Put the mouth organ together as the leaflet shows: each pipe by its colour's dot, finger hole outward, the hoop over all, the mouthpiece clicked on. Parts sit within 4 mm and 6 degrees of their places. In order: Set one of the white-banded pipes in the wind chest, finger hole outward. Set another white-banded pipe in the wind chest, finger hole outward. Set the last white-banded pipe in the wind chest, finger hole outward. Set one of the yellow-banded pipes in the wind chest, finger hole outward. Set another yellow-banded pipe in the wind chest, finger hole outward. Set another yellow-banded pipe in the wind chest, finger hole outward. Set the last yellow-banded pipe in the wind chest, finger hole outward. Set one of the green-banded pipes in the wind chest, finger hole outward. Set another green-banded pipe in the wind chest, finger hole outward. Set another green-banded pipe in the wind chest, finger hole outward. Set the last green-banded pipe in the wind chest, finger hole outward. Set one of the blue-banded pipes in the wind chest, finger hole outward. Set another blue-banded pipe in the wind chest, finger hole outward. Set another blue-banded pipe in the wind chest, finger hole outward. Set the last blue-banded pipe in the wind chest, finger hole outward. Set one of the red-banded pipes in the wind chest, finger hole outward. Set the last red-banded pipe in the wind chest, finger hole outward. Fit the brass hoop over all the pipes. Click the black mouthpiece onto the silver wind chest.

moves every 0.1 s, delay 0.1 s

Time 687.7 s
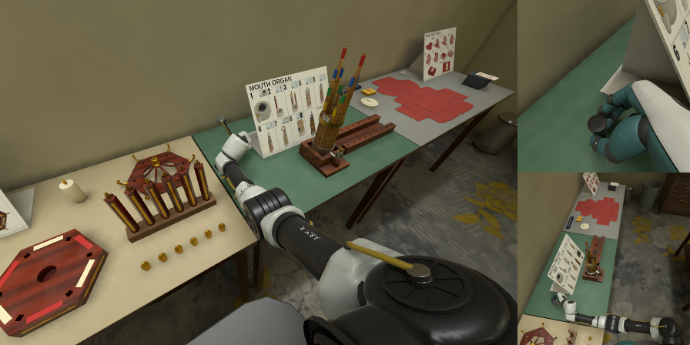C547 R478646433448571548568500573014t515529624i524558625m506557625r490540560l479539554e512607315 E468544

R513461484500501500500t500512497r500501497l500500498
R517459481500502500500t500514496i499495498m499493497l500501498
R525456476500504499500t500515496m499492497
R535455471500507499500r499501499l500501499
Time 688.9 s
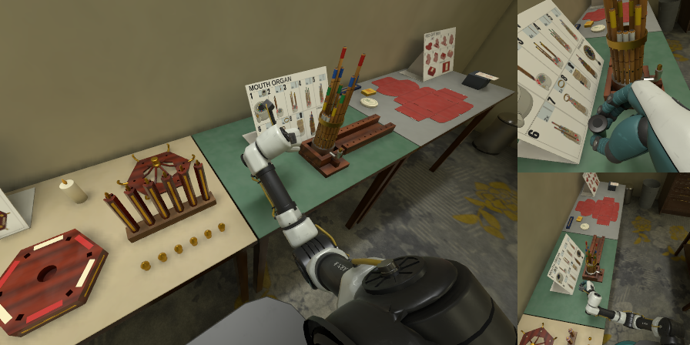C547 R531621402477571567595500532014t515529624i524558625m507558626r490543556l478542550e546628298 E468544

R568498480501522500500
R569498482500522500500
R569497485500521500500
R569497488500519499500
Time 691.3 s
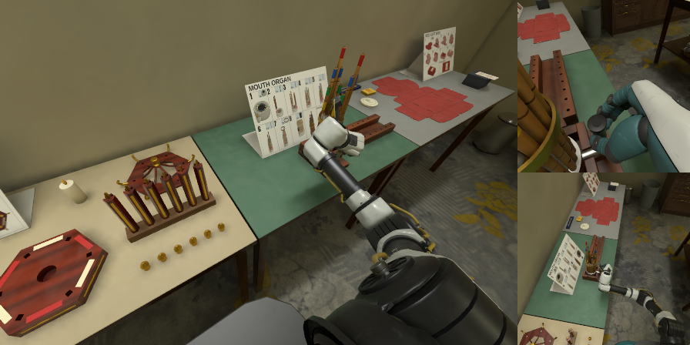C547 R584625406506577564600500491014t516529624i524558625m507557625r490543556l478542550e581610304 E468544

R499501498505500498500
R499502498
R500502498
R500501499
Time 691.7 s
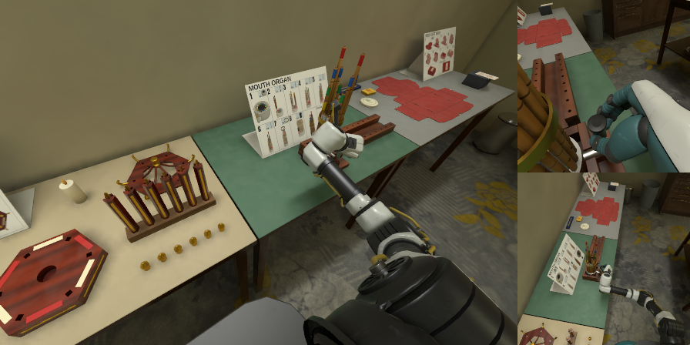C547 R584627406507574567600499491014t516529624i524558625m507557625r490543556l478542550e581612302 E468544

R500501499
hold
hold
R499499499
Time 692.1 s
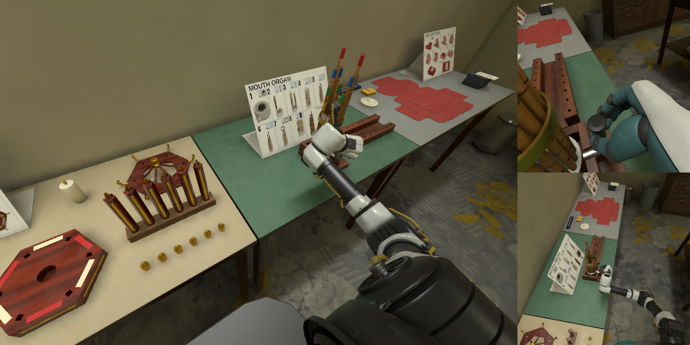C547 R584627406507574567600499491014t516529624i524558625m507557625r490543556l478542550e581612302 E468544

R499500499t501521493i499492497m498488493
R499502499t501522493m498487493
R500504499
R499506499i498492497
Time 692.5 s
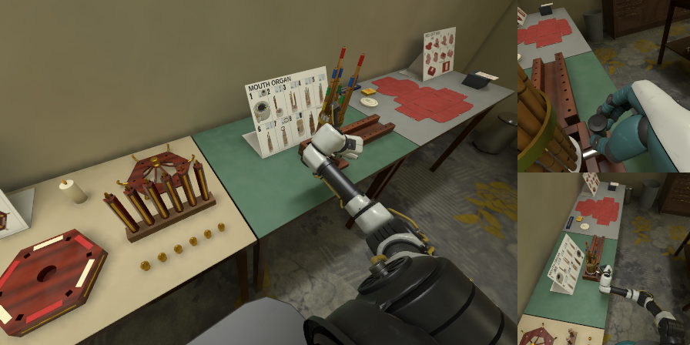C547 R584628406507574567600499491013t516530624i524558625m505557625r490543556l478542550e581612302 E468544

R499507500
R499508500
R499508500t500522493
R499510500499500500500
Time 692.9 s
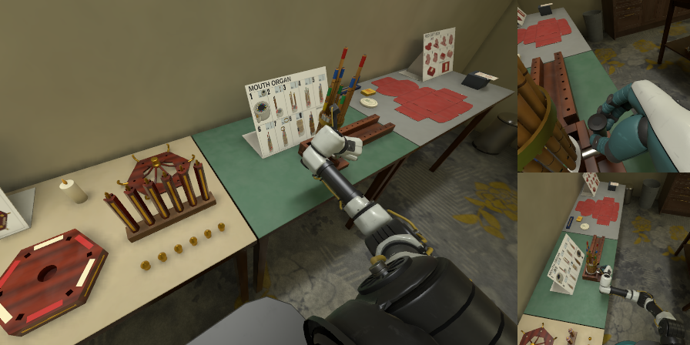C547 R585629406507573568600498491012t517530624i524558625m505557625r490543556l478542550e580613302 E468544

R499510501
Rt498521493i498491497
hold
hold
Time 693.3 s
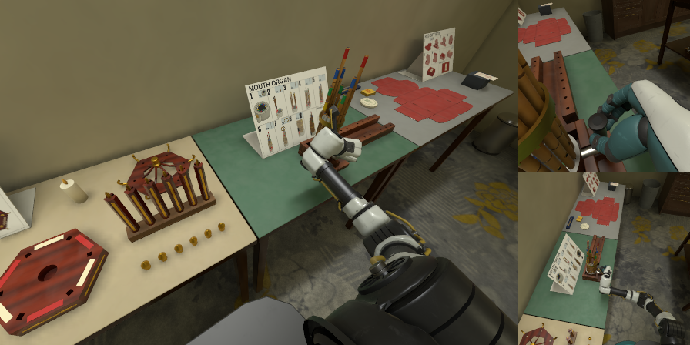C547 R585631407508573567600498491012t517530624i523558625m505557625r490543556l478542550e580613302 E468544

hold
R499503500
R498501500
R499499500t497521492
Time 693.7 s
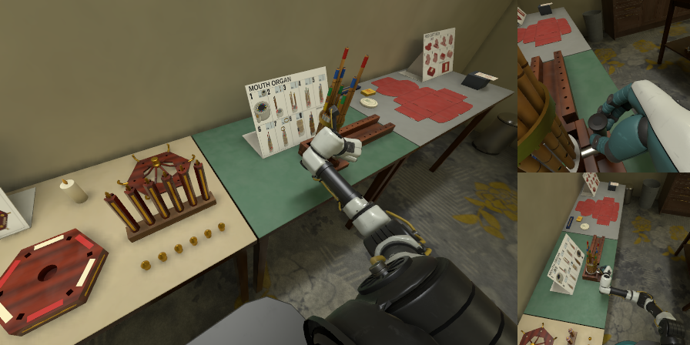C547 R585630406508574567600498491012t516530624i523558625m505557625r490543556l478542550e580613302 E468544

R499497499
hold
hold
Rt497519494i499492497m501488494
